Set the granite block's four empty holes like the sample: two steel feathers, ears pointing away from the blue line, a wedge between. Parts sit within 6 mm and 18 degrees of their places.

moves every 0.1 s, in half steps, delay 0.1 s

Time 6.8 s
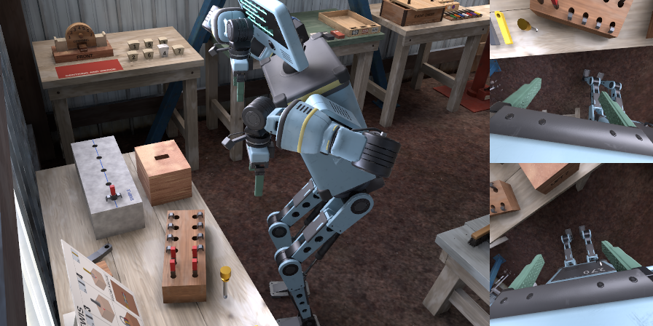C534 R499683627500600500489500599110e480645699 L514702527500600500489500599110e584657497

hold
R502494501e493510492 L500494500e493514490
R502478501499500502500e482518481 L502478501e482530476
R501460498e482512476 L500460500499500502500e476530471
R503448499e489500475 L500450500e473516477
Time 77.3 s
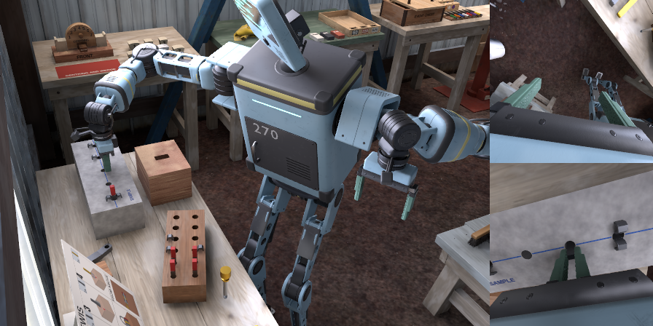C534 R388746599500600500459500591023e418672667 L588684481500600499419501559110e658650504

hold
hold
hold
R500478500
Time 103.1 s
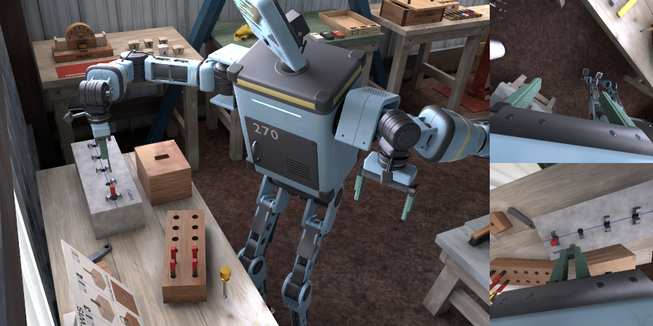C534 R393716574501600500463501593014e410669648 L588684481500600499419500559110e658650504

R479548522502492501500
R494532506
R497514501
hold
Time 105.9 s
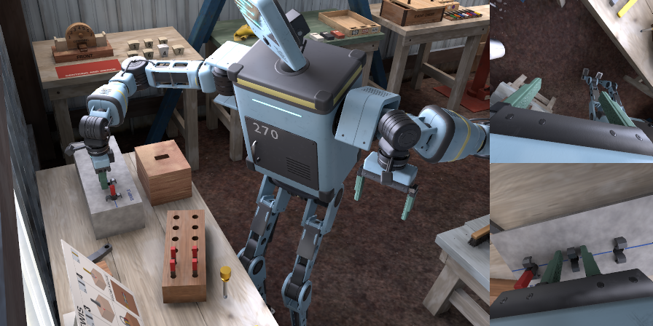C534 R390742576500600501459499591035e411675649 L588684481500600499419501559110e658650504

R510420491500506500500
R529434468500508500500e493480478
R551456440501508498500
R566478424501508498500
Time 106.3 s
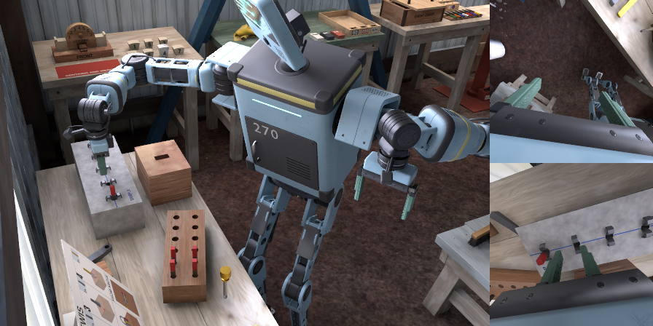C534 R394728571500600500464500593035e409672644 L588684481500600499419501559110e658650504

R570494417500510500500
R572502418502510501500
R572502418500508500500
R572502418500508500500
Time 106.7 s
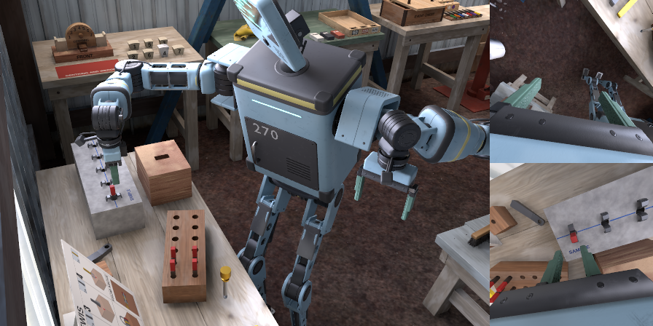C534 R410726553500600501471499596035e408673627 L588684481500600499419501559110e658650504

R572502418500508500500e507500411
R572504418498508499500
R572504418498510499500
R572506418500510500500
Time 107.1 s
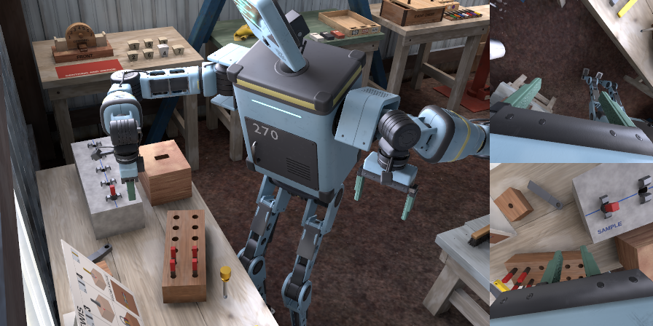C534 R426727534500600500477500597035e411674607 L588684481500600499419501559110e658650504

R572508418500508500500
R572510418500508500500
R572512418500508500500
R570518419498508499500
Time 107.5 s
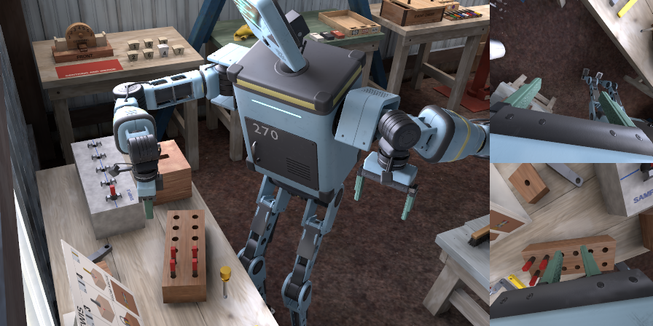C534 R442729516500600501484499599035e419676586 L588684481500600499419501559110e658650504

R566524422498508499500
R553530441500508500500
R536532460500508500500
R516524480
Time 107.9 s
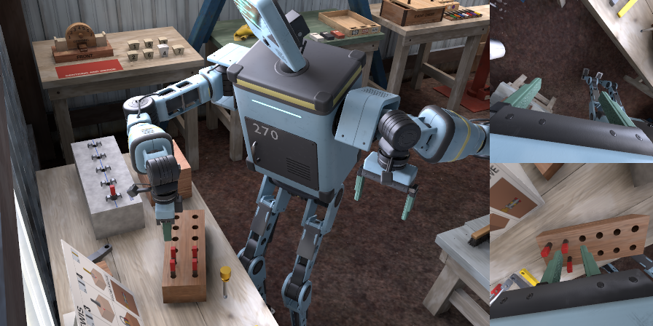C534 R455735501500600501490499599035e430679572 L588684480500600499419501559110e658650504

R505512493498502499500
hold
hold
hold
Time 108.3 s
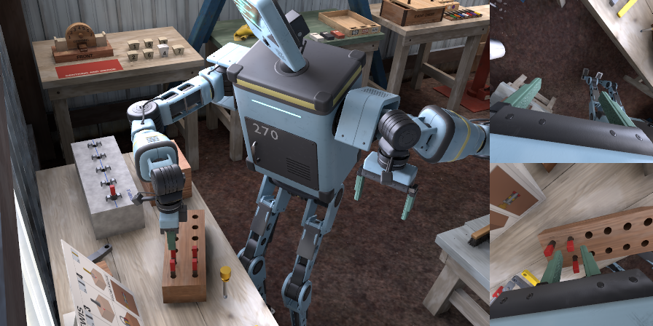C534 R456737499500600501492499600035e431680571 L588684481500600499419501559110e658650504

hold
hold
R500526500
R499550497
R499552497
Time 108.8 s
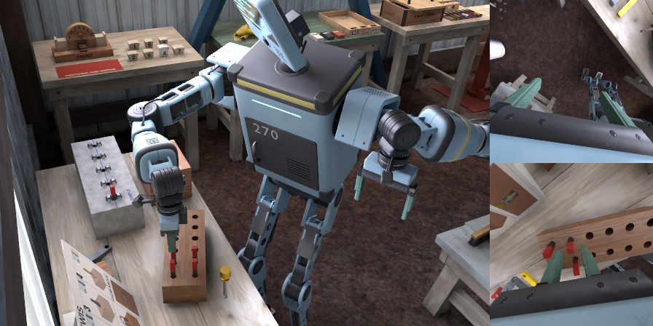C534 R456743499501600501492499600035e431683571 L588684481500600499419501559110e658651504

R499536497
R500520500
R500506500
hold
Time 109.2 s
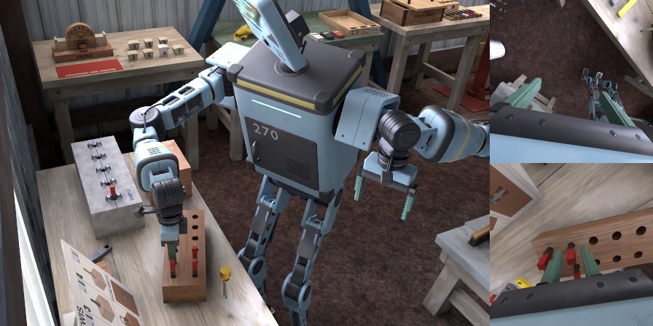C534 R456748499500600501492500600035e432685571 L588684481500600499419501559110e658651504

R500500500500500500466
hold
hold
hold
hold
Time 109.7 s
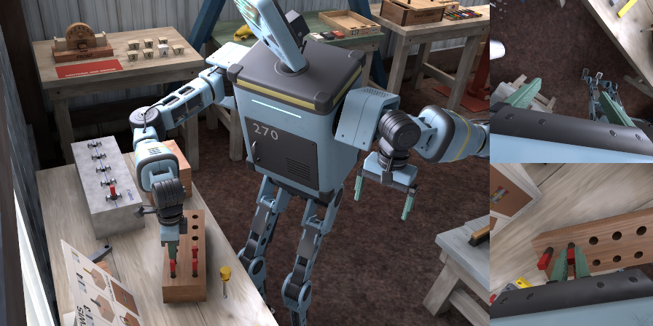C534 R456748499500600500492500600014e432685571 L588684481500600499419501559110e658651504

hold
R500478500
R500454500
R500430500
R500418506500502500500
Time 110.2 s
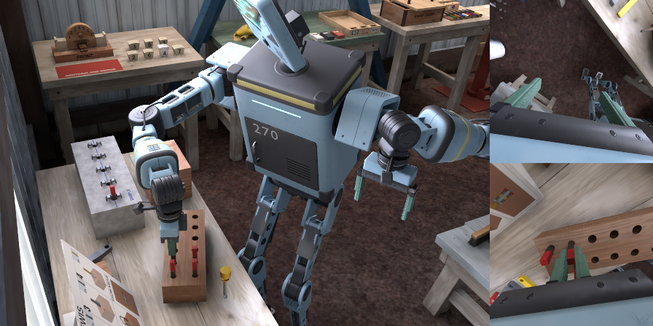C534 R456741499500600500492500600014e431681571 L588684481500600499419501559110e658651504

R488420521500510500500
R472436541500516500500
R458454563500520500500
R448464579500522500500
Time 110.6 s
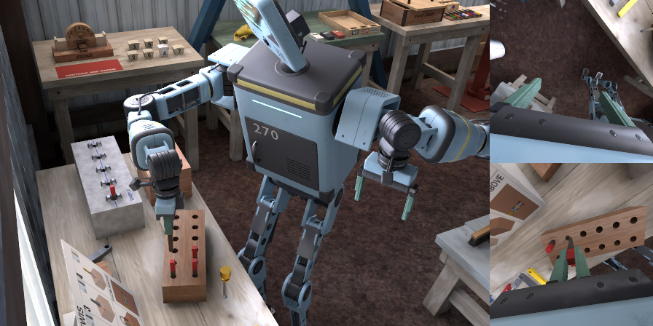C534 R452725505500600500500500600014e423674579 L588685480500600499419500559110e658651504

R443476586502522501500e449484583
R443480586503522499500
R443486586501522498500
R443490588500520500500
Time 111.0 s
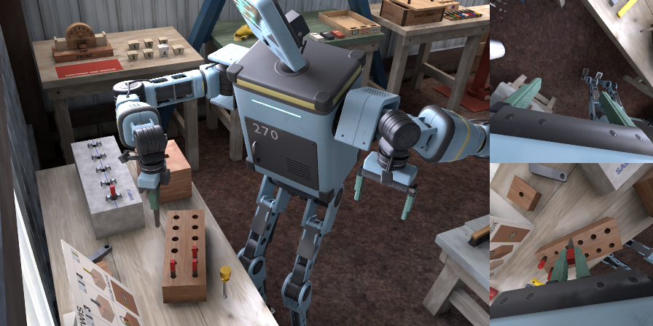C534 R439720524500600500518500598014e413672599 L588684481500600499419500559110e658651504

R443492588502520501500
R443492588502522501500
R443494588500522500500
R443496588500520500500
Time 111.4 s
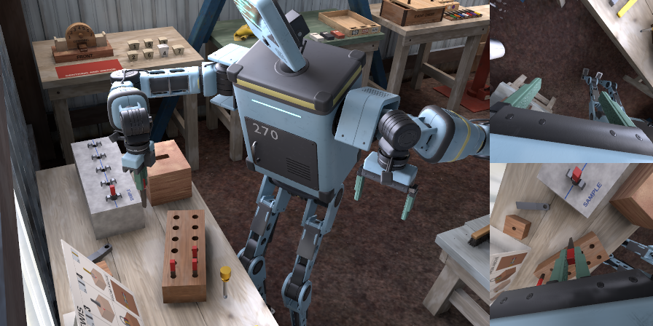C534 R427718544500600500533500594014e408672620 L588684481500600499419500559110e658651504

R443498588500520500500
R443498586501522498500
R443498586501522498500
R443498588502522501500
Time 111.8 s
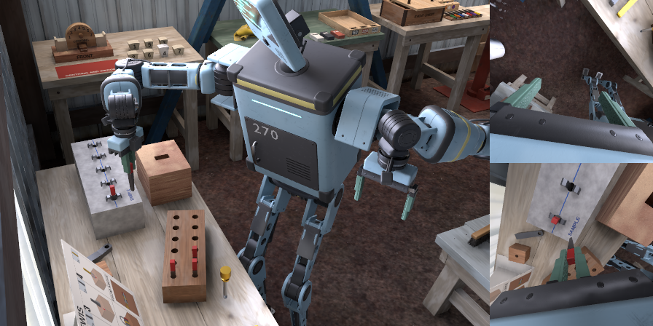C534 R414718563501600500548500588014e409671642 L588684481500600499419500559110e658651504

R443500588502520501500
R443500588500520500500
R443500588500522500500
R443498586500522500500
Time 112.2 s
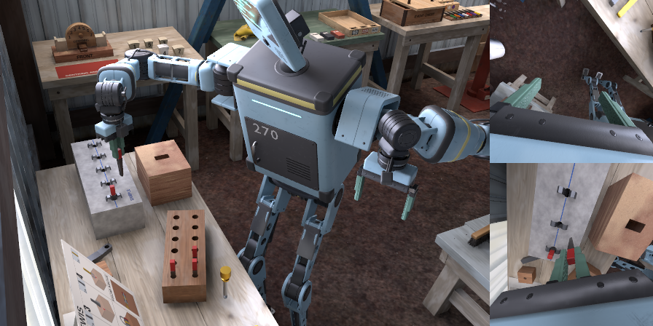C534 R402718583501600500562500579014e414670660 L588684481500600499419500559110e658651504

R443500586500522500500
R443500588500520500500
R441500587502520501500
R442500585502522501500
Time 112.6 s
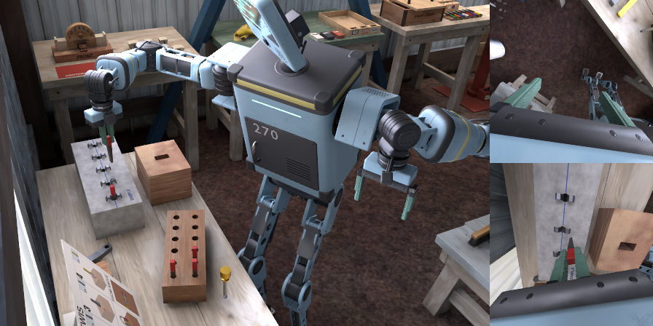C534 R389718602501600500574499568014e421668673 L588684481500600499419500559110e658651504

R443500586500522500500
R443500588499522502500e525498537
R443502588499522502500e520504526
R444502584500520500500
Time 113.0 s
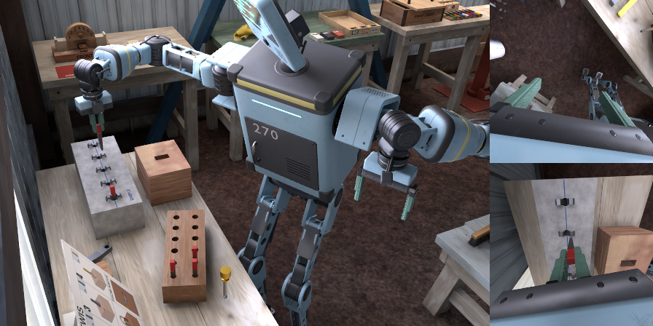C534 R376718622500600500584500554014e427667680 L588684481500600499419500559110e658650504

R455504571501520498500
R466500552502520501500
R481502529501512503500
R492500510
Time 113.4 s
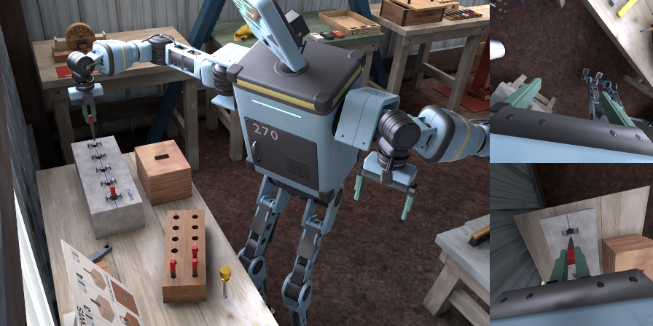C534 R367718636500600500591500541014e428667682 L588684481500600499419501559110e658651504

R499500502500500500500
hold
hold
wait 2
R500516500
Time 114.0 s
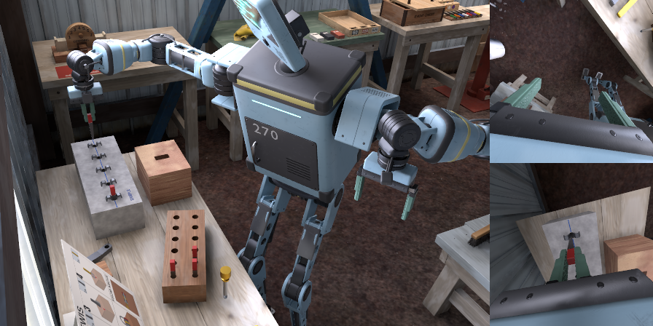C534 R367718637500600500591500541014e428667682 L588684481500600499419501559110e658651504

R502532501
R502536501
R500536500
R500546500
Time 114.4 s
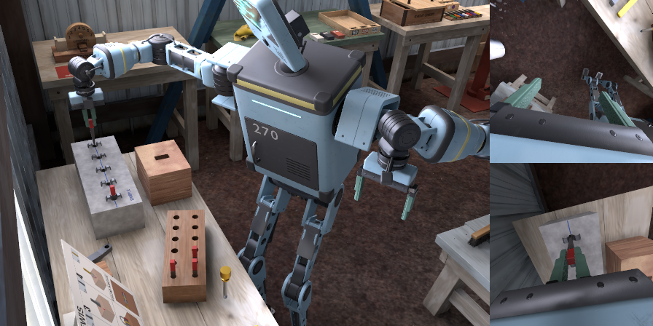C534 R367726637500600500591500541014e428667682 L588684481500600499419501559110e658651504

R500554500
R500550500
R500542500
R501530498
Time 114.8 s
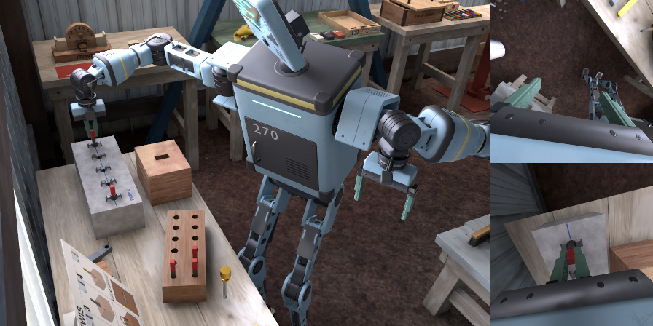C534 R367737637500600500591500541014e428667681 L588684481500600499419501559110e658651504

R501518498
R498506499
R498502499500500500520
hold
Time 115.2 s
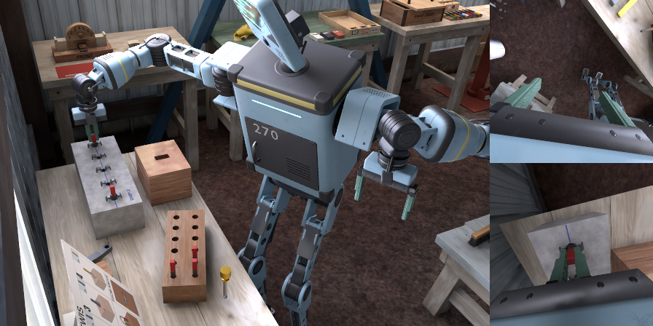C534 R367739637500600500591500541022e427667681 L588684481500600499419501559110e658651504

hold
hold
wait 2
R500472500
R504446495
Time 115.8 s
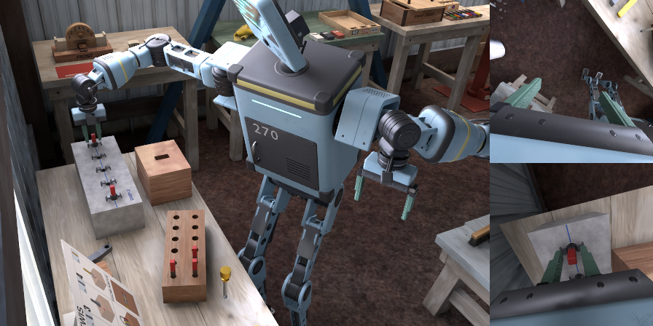C534 R367739637501600500591499541034e427667681 L588684481500600499419501559110e658651504

R524456470500492500500e504502506
R546482442500482500500e500504500
R559494424500478500500e494504494
R564498417500478500500
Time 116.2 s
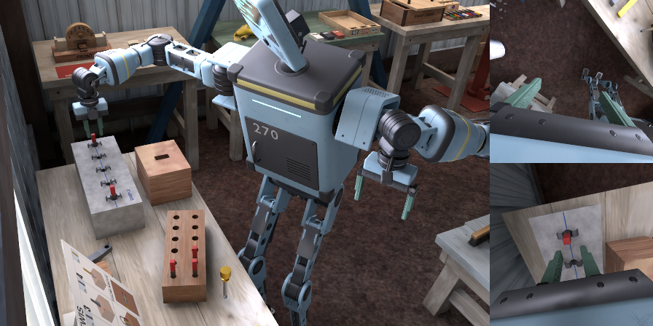C534 R374731628500600500587500549034e427667681 L588684481500600499419501559110e658650504

R565500415500480500500
R565500415500480500500
R565500415500478500500
R565500415501478498500
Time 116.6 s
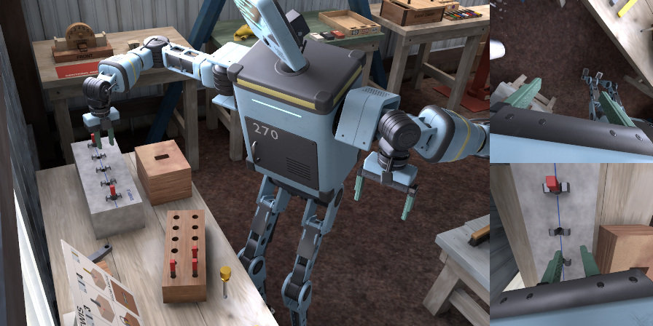C534 R388731609500600500578500562034e423668675 L588684481500600499419501559110e658650504

R565500415501478498500
R565500415500480500500
R567500416500480500500
R567500416500478500500
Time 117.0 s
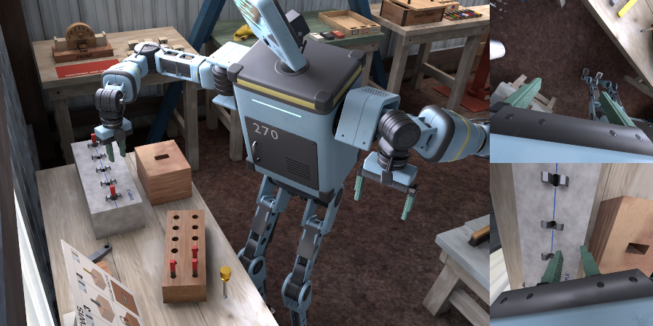C534 R403731590500600501567500574034e416671663 L588684481500600499419501559110e658650504

R565500415498478499500e470506423
R565500415498478499500
R565498415500478500500
R565500415500480500500
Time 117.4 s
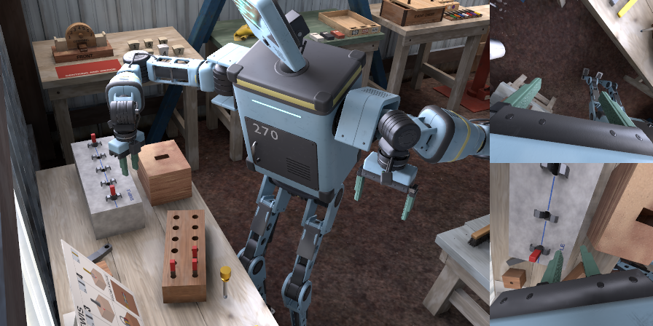C534 R417731571500600500554500584034e410673644 L588684481500600499419501559110e658650504

R565500415500480500500
R565500415500478500500
R565500415500478500500e501504396
R565502415498480499500e510502397
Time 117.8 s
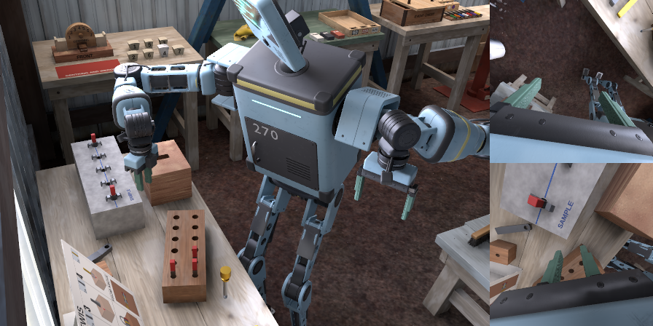C534 R431731552500600501539499592034e408675622 L588684481500600499419501559110e658650504

R565502413498480499500e516504397
R565504415500478500500
R565502415500478500500
R565502415498478499500
